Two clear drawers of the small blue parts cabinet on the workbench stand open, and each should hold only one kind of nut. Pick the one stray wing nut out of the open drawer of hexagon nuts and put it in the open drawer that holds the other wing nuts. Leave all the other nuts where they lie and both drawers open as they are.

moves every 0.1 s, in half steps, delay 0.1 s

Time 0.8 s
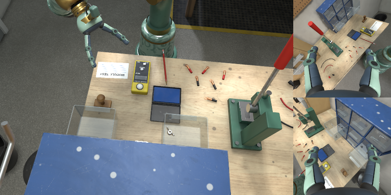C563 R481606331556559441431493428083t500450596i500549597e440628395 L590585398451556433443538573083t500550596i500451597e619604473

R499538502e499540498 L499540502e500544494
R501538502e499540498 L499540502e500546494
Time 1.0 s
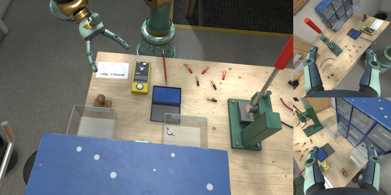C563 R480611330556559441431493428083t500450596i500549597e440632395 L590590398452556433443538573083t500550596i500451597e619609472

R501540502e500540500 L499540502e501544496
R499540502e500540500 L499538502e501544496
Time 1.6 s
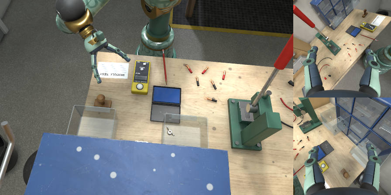C563 R481622331556559441431493428083t500450596i500549597e440644394 L590601398451556433443538573083t500550596i500451597e620622470

hold
hold
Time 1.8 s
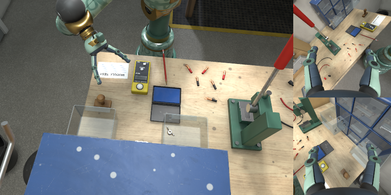C563 R481622330556559441431493428083t500450596i500549597e440644394 L590601398452556433443538573083t500550596i500451597e620622470

hold
hold
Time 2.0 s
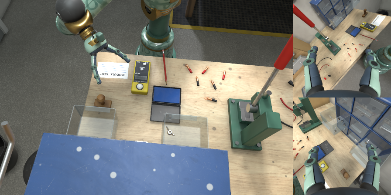C563 R480622331556559441431493428083t500450596i500549597e440644394 L590601398452556433443538573083t500550596i500451597e620622470

R519506495500502500500t500506500i500491500
R543512484500506500500t500512500i500488500
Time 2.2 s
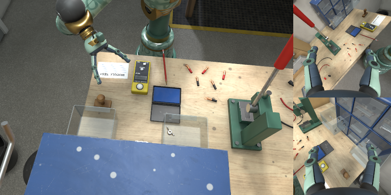C563 R482623330555559441431493428083t500452597i500547597e440644393 L590601398452556433443538573083t500550596i500451597e620622470

R568516474502510499500i500489500
R585522469502512499500t500510499i500490499
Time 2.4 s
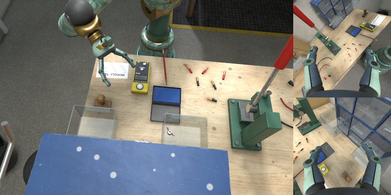C563 R489625327553559439428493431067t500461597i500538597e441643390 L590601398452556433443538573083t500550596i500451597e620622470

R594524465504514501500t500507500i500489500
R596524464507516502500t500506500i500489500
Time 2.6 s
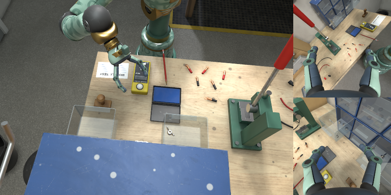C563 R499627323550560438425494434057t500465596i500533597e441639384 L590601398452556433443538573083t500550596i500451597e620622470

R589520470512518507500t500505500i500488500
R579516479517518510500t500505500i500488500
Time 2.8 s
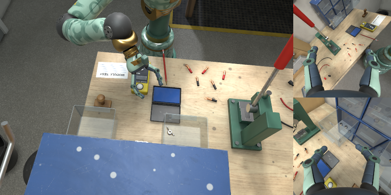C563 R509630319544564437421495439047t500468597i500527597e443632375 L590601398452556433443538573083t500550596i500451597e620622470

R552512486517516510500t500506500i500488500e513388432
R526508495515514510500t500508500i500495500
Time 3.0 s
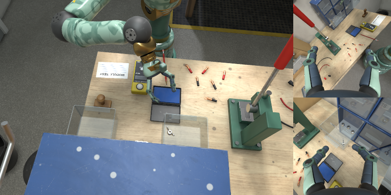C563 R516631317538569439418495444037t500471597i500520597e444619367 L590601398452556433443538573083t500550596i500451597e620622470

R510504499515512509500t500508500i500494500e521454470 L499498504
R508502500515512509500t500512500e533510475
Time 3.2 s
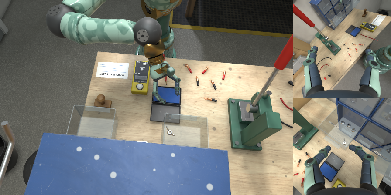C563 R517632316533574441415495447029t500477597i500517597e445614364 L590601398452556433443538573083t500550596i500451597e620622470

R513500501520512513500t500504499i500492498e557544466
R515498502525514518500t500516494i500475487e573548462
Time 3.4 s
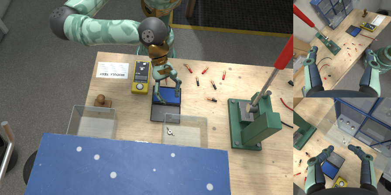C563 R518632316526579445413495451020t500483596i500514597e451618361 L590601399452556433443538573083t500550596i500451597e620622470

R517498502526516520500t500503499i500495498
R518500499524518521500t500515495i500484492
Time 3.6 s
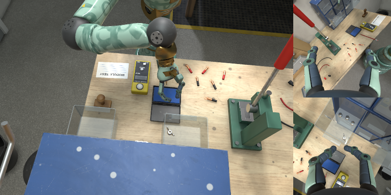C563 R520632316517586452410493456000t500490593i500500591e459622357 L590601398452556433443538573083t500550596i500451597e620622470

R520508490518520522500t500497503i500513506e570500469
R526516481512520524500e567490472
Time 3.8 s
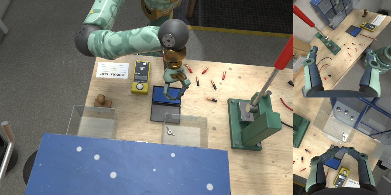C563 R522633315506591458408489462000t500492594i500501592e466622354 L590601398452556433443538573083t500550596i500451597e620622470

R525518477503516520500e555490479
R522516480496510516500e540490485
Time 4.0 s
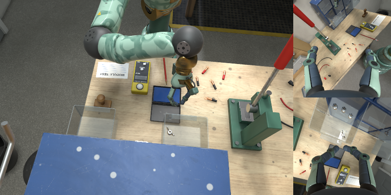C563 R525635312496591460407482467012t500487596i500511596e472621351 L590601398452556433443538573083t500550596i500451597e620622470

R511510489496506509500e523490492
R505504495e511492495
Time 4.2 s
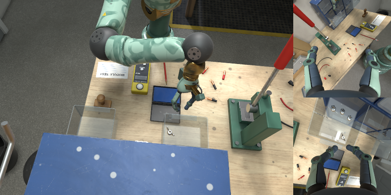C563 R527637310492591459407478470015t500487596i500513597e475620350 L590601398451556433443538573083t500550596i500451597e620622470

R500500500498500501500
hold
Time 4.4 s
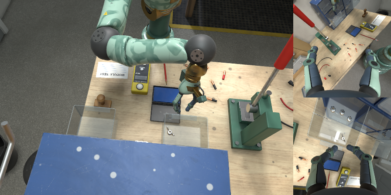C563 R527637310491590458407477470015t500487596i500513597e475619350 L590601399452556433443538573083t500550596i500451597e620622470

R499498502
hold
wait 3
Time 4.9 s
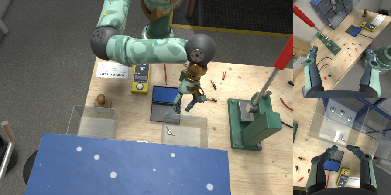C563 R527637310491590458407477470015t500487596i500513597e475619350 L590601398452556433443538573083t500550596i500451597e620622470

R497498505
hold
hold
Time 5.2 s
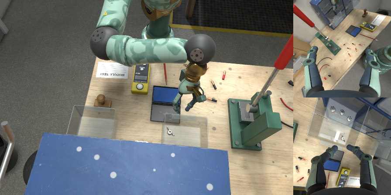C563 R526637310491590458407477470015t500487596i500513597e474619350 L590601398452556433443538573083t500550596i500451597e620622470

R499498502
hold
R500500500502500501500
R499504496509496504500e511488495
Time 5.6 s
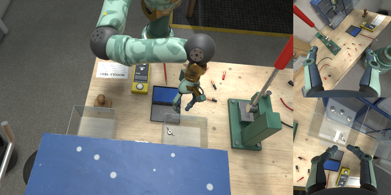C563 R527637310491591459407477470015t500487596i500513597e475619350 L590601398452556433443538573083t500550596i500451597e620622470

R500508492517492508500e516478492
R500512485524490512500e525480491
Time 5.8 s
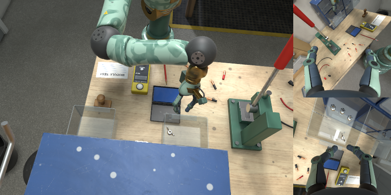C563 R527638309489593464409476466015t500487596i500513597e476617349 L590601398452556433443538573083t500550596i500451597e620622470

R501516481529488515500e541484489
R503516479531488517500e547478490
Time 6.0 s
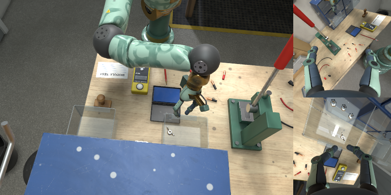C563 R527640307485595473412475460015t500487596i500513597e479615348 L590601398452556433443538573083t500550596i500451597e620622470

R501518481531488517500e553480490
R499520482531488515500e556486493
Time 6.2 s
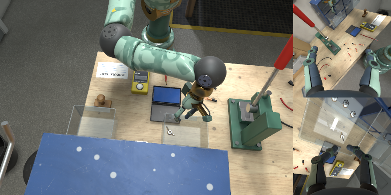C563 R527642305480597484415475453015t500487596i500513597e484613347 L590601398452556433443538573083t500550596i500451597e620622470

R499526482531488515500
R497534482529488515500
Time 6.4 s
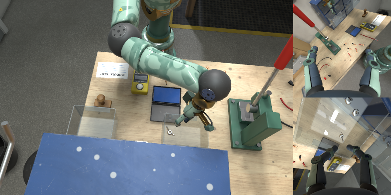C563 R527645302476597495419477446015t500487596i500513597e491612347 L590601398452556433443538573083t500550596i500451597e620622470

R491544490526488514500
R485552498519492509500
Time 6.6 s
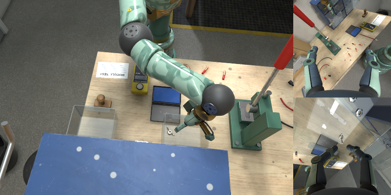C563 R527650301470595504423478440015t500487596i500513597e497612347 L590601398452556433443538573083t500550596i500451597e620622470

R484554502512496507500
R485550504
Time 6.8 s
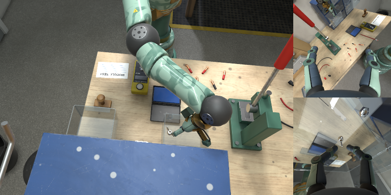C563 R525656301468594508424479438015t500487596i500513597e500614348 L590601398452556433443538573083t500550596i500451597e620622470

R487542506
R489532505
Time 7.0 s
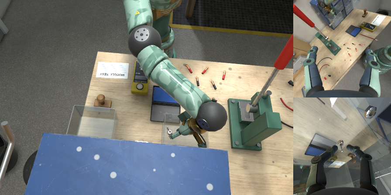C563 R524661301467594508425479438015t500487596i500513597e499616348 L590601399452556433443538573083t500550596i500451597e620622470

R493520504
R495510503
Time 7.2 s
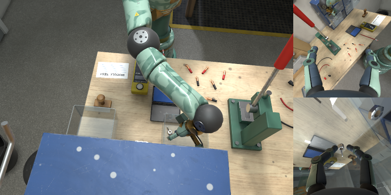C563 R523663301467594508425479438015t500487596i500513597e499617348 L590601398452556433443538573083t500550596i500451597e620622470

hold
hold
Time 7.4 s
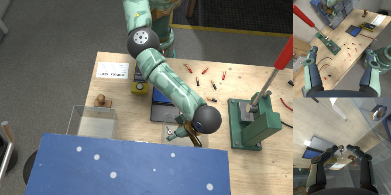C563 R523664301467594508425479438015t500487596i500513597e499617348 L590601398452556433443538573083t500550596i500451597e620622470

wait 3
R497496505
hold
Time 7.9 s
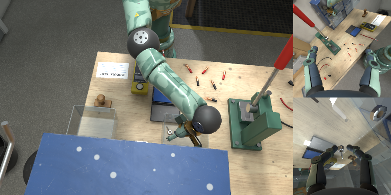C563 R523664301467594508425479438015t500487596i500513597e499617348 L590601398451556433443538573083t500550596i500451597e620622470

hold
hold
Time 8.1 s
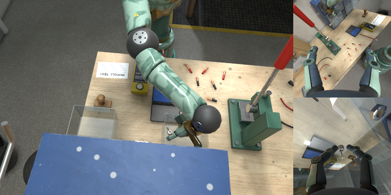C563 R523664301467594508425479438015t500487596i500513597e499617348 L590601398451556433443538573083t500550596i500451597e620622470

Rt500505500i500495500
hold
Rt500505500i500494500
Rt500505500i500494500
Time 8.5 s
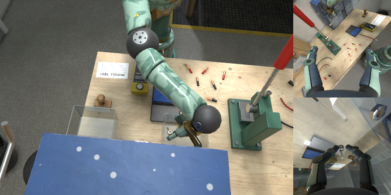C563 R523664301467594508425479438008t500491596i500510597e499617348 L590601398451556433443538573083t500550596i500451597e620622470

Rt500505500i500494500
Rt500505500i500494500
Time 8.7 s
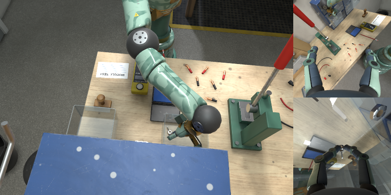C563 R523664301467594508425479438003t500493597i500507597e499617348 L590601398452556433443538573083t500550596i500451597e620622470

R499492504t500503498i500495497
R503478503t500508495i500486492
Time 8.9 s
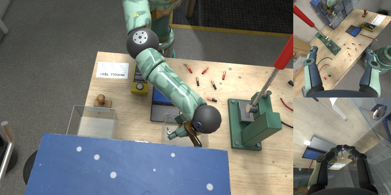C563 R523663301467594508425479438000t500495597i500506598e498617348 L590601398452556433443538573083t500550596i500451597e620622470

R507466502t500513491i500479486
R509458504t500515491i500479486
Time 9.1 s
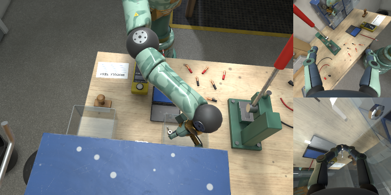C563 R524661301467594508425479438000t500495596i500504596e499616348 L590601398452556433443538573083t500550596i500451597e620622470

R509454504t500514492i500480487
R509450504498498499500
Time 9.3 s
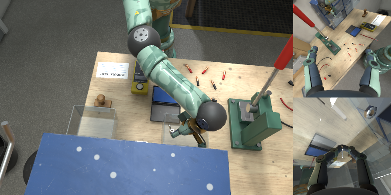C563 R525656301467594508425479438000t500496595i500504596e500613348 L590601398452556433443538573083t500550596i500451597e620622470

R507444504491498496500
R505438505481496493500
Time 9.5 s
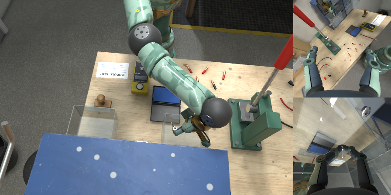C563 R526651301468595506425479437000t500496595i500504596e498611347 L590601398451556433443538573083t500550596i500451597e620622470

R499440504477496490500
R490450503472494487500
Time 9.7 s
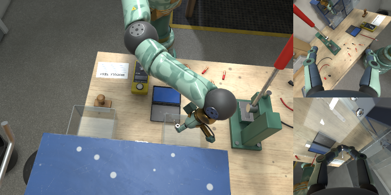C563 R527644301471596498425476438000t500496595i500504596e493609347 L590601398451556433443538573083t500550596i500451597e620622470

R481462505468494488500
R469474506468494488500e425494505
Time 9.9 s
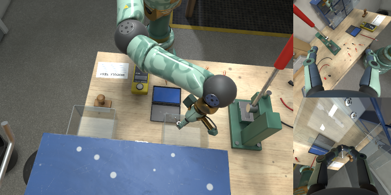C563 R526639301476596487425473439000t500496595i500504596e486609347 L590601399451556433443538573083t500550596i500451597e620622470

R462482506467494486500
R458486507467494486500
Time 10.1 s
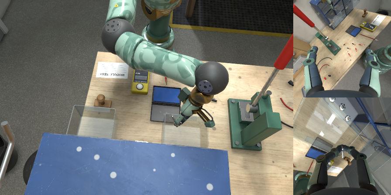C563 R522637301481595475425469441000t500496595i500504596e477608348 L590601398451556433443538573083t500550596i500451597e620622470

R456488507467494486500
R454490506467494486500
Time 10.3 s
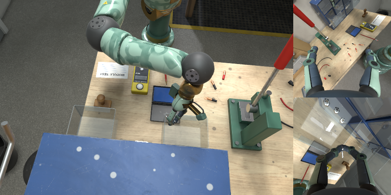C563 R518636301486592463425466444000t500496595i500504596e468608350 L590601398451556433443538573083t500550596i500451597e620622470

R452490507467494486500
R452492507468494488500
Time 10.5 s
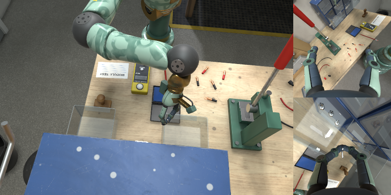C563 R513635301492587451424463446000t500496595i500504596e459608354 L590601398451556433443538573083t500550596i500451597e620622470

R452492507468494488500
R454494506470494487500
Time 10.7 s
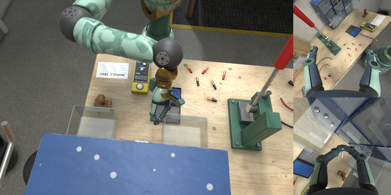C563 R508634302497581441424460449000t500498595i500502595e452606358 L590601398452556433443538573083t500550596i500451597e620622470

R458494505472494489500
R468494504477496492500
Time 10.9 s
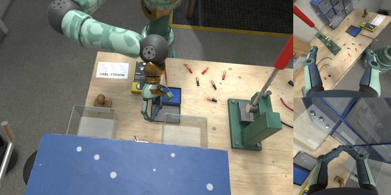C563 R503633302502574432423458452000t500498595i500503596e445605363 L590601398452556433443538573083t500550596i500451597e620622470

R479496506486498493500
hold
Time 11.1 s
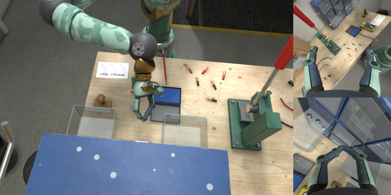C563 R500633302505568427422457454000t500498595i500503596e442603366 L590601398452556433443538573083t500550596i500451597e620622470

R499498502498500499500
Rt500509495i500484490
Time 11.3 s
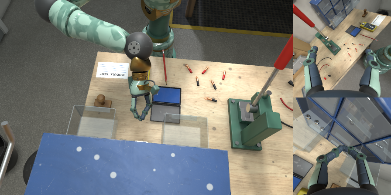C563 R499633302506567426422457455000t500498595i500503596e442603366 L590601398452556433443538573083t500550596i500451597e620622470

R499498502t500500499i500496498
Ri500497498
